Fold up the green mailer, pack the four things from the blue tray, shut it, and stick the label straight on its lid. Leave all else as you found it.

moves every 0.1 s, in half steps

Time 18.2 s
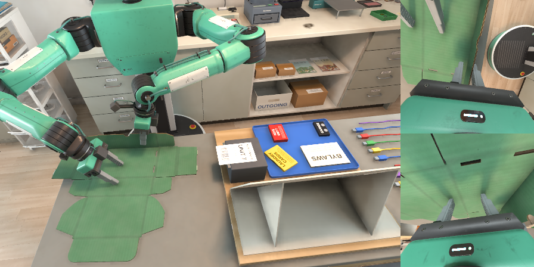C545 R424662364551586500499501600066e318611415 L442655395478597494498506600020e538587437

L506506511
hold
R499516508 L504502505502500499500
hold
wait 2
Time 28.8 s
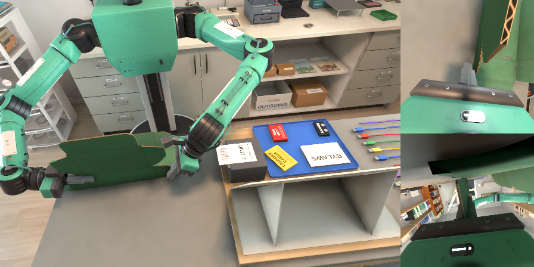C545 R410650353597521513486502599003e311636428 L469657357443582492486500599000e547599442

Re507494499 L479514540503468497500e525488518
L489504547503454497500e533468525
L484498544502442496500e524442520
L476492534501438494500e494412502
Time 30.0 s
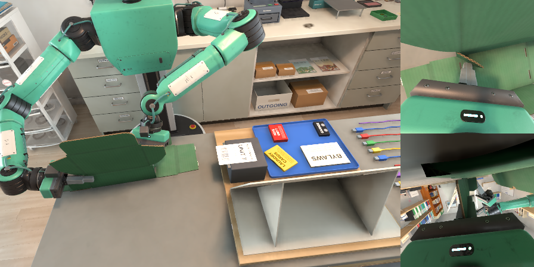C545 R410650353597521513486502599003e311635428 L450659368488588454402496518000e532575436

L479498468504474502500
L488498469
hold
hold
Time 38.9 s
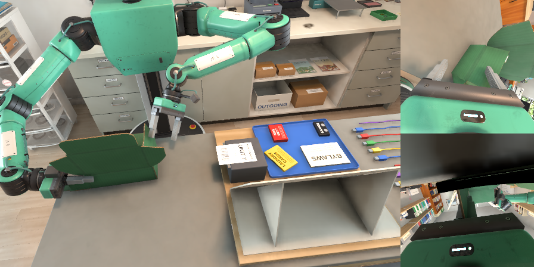C545 R410650353598518513487503599003e311636428 L461645388475571434446433449101e562586455

L484506534516466520500e483514483
R503502503499500506500 L481506534515466516507
L480504532515464516500
L476502527516462513500e468526467
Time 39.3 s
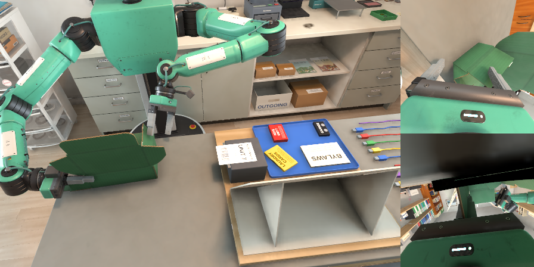C545 R410650353597519513486502599003e311636428 L457646394482575437470435430108e557589451

L473498517516464510500e459548461
L469496507515466506500e450560458
L467498501515470503500e446560459
L468500495517478502500e448552465
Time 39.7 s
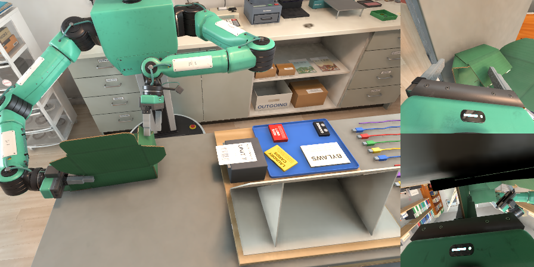C545 R410650353597519513486502599003e312636428 L451645395494582443491442419108e548599443

L476498483516488500500e460548476
L487500474514498499500e473542486
L496500467512502498500e482522491
L501500466509502498500
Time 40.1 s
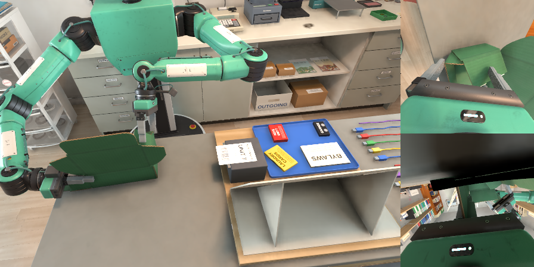C545 R410650353597519513486502599003e312636428 L449645390496587451493450413108e541606439

L501498463507500499500
L501498463507500499500
L503500462506500501500
L502498465506502501500
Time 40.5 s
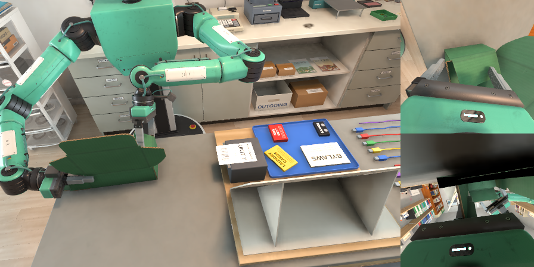C545 R410650353597519512487503599003e311636428 L449645383496589455493455411108e539606437

L502500477
hold
L502500499500500500500
hold
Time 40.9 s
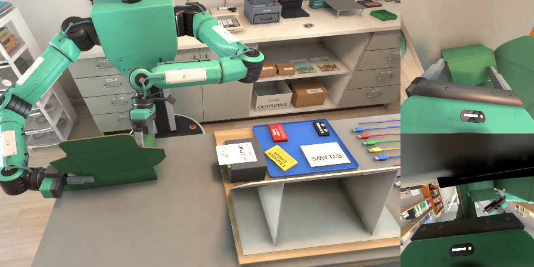C545 R410650353597519512487503599003e311636428 L449645380496590457492457410109e538606437

hold
L489506499512502498500
L479514496524504498500
L478524495533504496500
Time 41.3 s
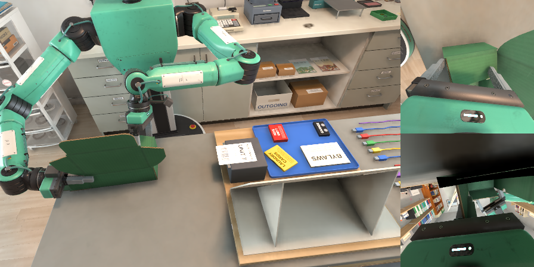C545 R410650353597519512487503599003e311636428 L446647380496594467491467406108e534606435

L489532496536502497500
L501534502530504496500
L509532508519508498500e493508498
L514528517504516499500
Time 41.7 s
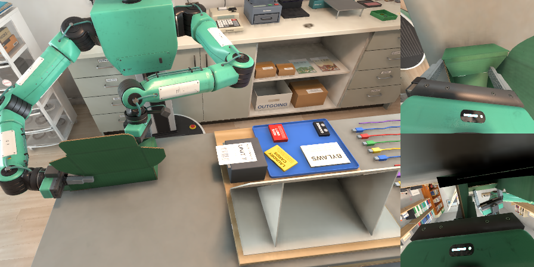C545 R410650353597519512487503599003e311636428 L446653380498599484486484402109e529608432

L516520526493524498500
L518514529486530496500
L519512521482536494496
L526512507477548488500
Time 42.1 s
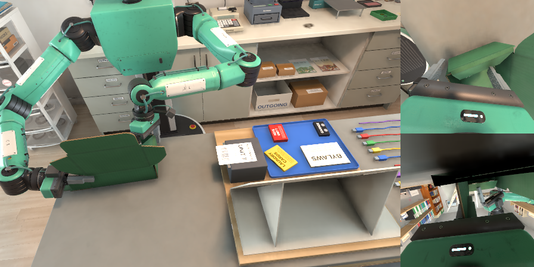C545 R410650353597520513486502599003e311636428 L449656384496597474463475410105e535609436

L531512493471560480489
L531506480469564474500e530478515
L525502470469562468486
L518494462473558463500
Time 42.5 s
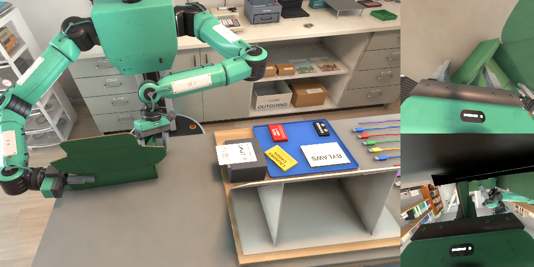C545 R410650353597520513486502599003e311636428 L454657380498590457428469438080e542605439

L511490460473552460484
L504488458476546460500
L500488459477542459484e475466485
L494488464480536462500e475466485
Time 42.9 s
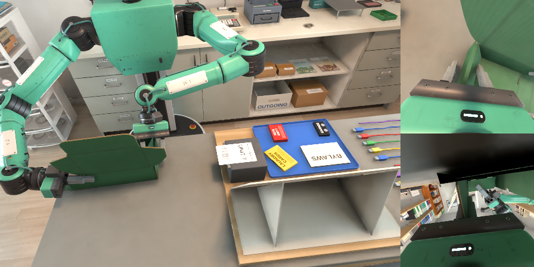C545 R410650353597520512487502599003e311636428 L455655371505580440403488477048e539599437

L490490469484530467500
L494502477496518480500
L496512483508508494497
L497518487514502501500
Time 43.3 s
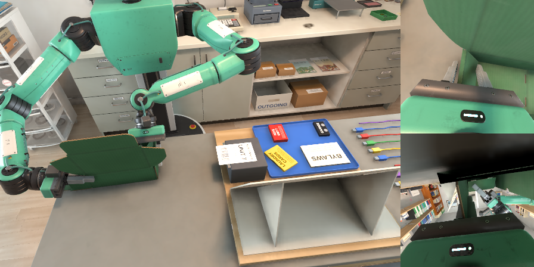C545 R410650353597520512487502599003e311636428 L453656366507579438401499488045e535596435

L500518490514500501500
L503508495
L510498500503500500489
L513490503
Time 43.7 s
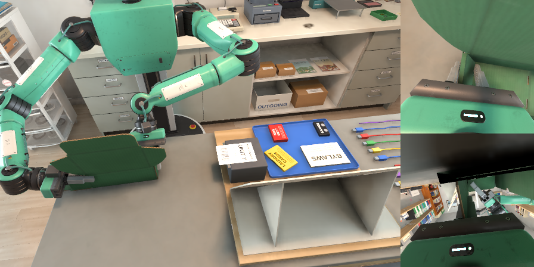C545 R410650353597520512487502599003e311636428 L453658365506582443401500488035e534597434

L513488503500498500483
L511488504
L507486502500500500490
L507486502500500500490
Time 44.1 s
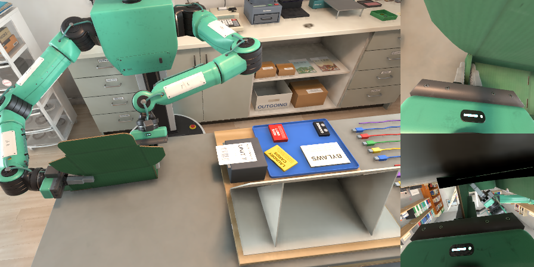C545 R410650353598518512487502599003e311636428 L455656365507582443401500488012e536596435

L501486502500500500494
L500490503500500500494
L498492501498500501495
L500502503498500501495
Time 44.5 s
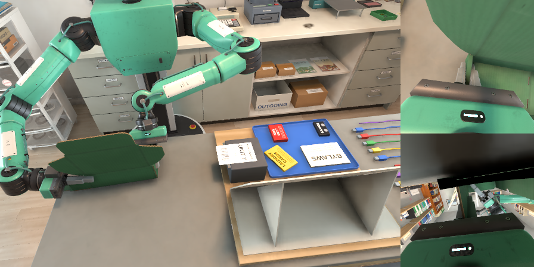C545 R410650353598518512487502599003e311636428 L456656365508582443401501488009e535595435

L500510503498500504495e500504500
L500510503
hold
L498502501
hold
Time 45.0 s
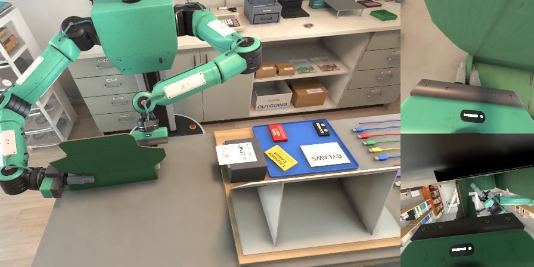C545 R410650353597521512487502599003e311635428 L456657365507582443401500487009e535595435

R501500504500498500527 L498500501500500500504
hold
R503500503
hold
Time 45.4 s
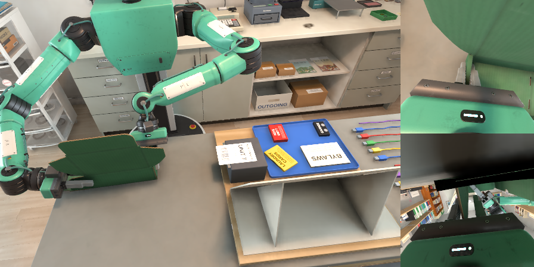C545 R410651353597521513486502599030e311635428 L455657365507582443401500488009e535595435

R498496501499500498503
R476494499500500500500
R448496496501500502504
R417494490
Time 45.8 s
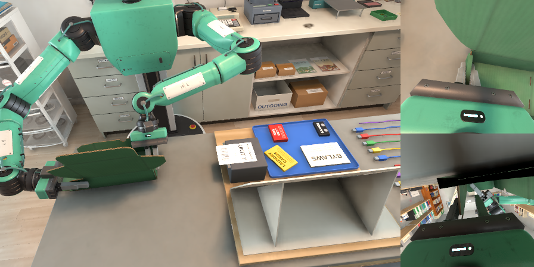C545 R404651353597521513486502599037e309635429 L455657365507582443401500488009e535595435

R398494492503502500503
R395494513
R404496544503500500500
R436496583
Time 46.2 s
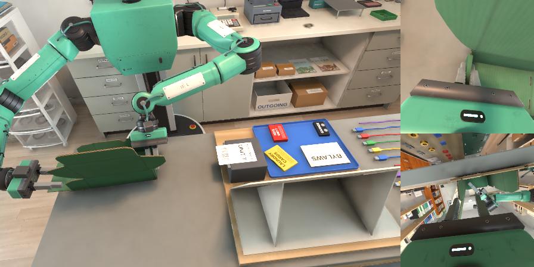C545 R386650354597521512487501599040e300632437 L455657365507582443401500488009e535595435

R467496612e420474583
R489496627e423466586
R502496624
R539498592
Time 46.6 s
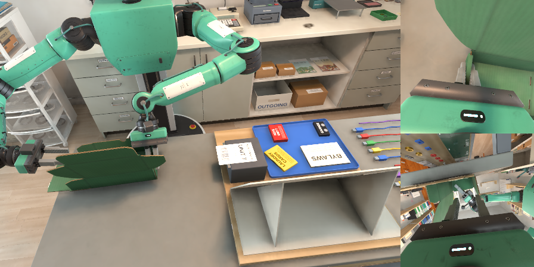C545 R379650379597521512487500599040e284625454 L455657365507582443401500487009e535596435

R576498556
R601500529
R601498516
R581496499
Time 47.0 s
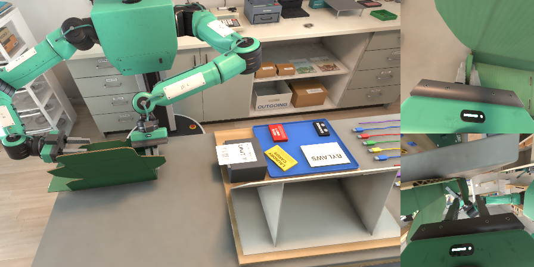C545 R394650386597521513487500599040e286629452 L455657365507582443401500488009e535596435

R559496481 L501500504
R536498465e534514460 L503510503501500492500
R521498462 L505520503502500480500
R508500475 L507530505502500477500
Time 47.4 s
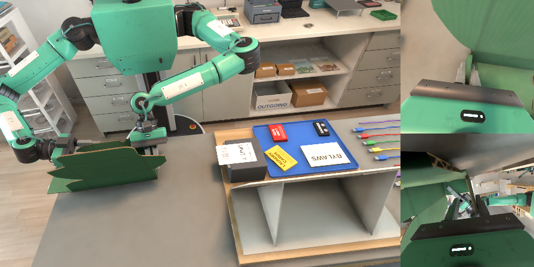C545 R405649381597521513486500599040e292632445 L456657365511581443401505487010e533595434

L507540505505500481504
R503502495 L507548505
L507556505507498489504
L507560505508498491504
